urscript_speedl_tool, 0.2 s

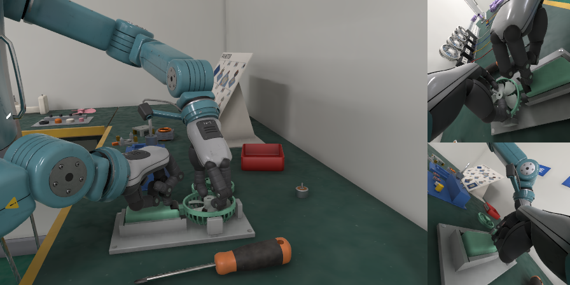R -80 229 502, 28 86 43, 48 -51 71, 0, tips 21 44 80, 17 48 125, 6 44 74. L -12 243 517, 0 100 0, -44 0 90, 16, tips 17 -25 106, 17 -69 108, 6 -43 74. Base. Camera 278, -1 26 97, 100 3 0

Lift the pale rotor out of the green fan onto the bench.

speedl(in_tool([0.000, 0.000, 0.000, 0.00, 0.00, 0.00]), a=5) # right
rq_move(255) # right
set_thumb([0.000, 0.000, 0.000]) # right
set_index([0.000, 0.000, 0.000]) # right
set_middle([0.000, 0.000, 0.000]) # right
speedl(in_tool([0.000, 0.000, 0.000, 0.00, 0.00, 0.00]), a=5) # left
rq_move(231) # left
set_thumb([0.005, -0.018, 0.000]) # left
set_index([0.003, 0.013, 0.000]) # left
set_middle([0.000, 0.000, 0.000]) # left
set_base([0.000, 0.000, 0.00])
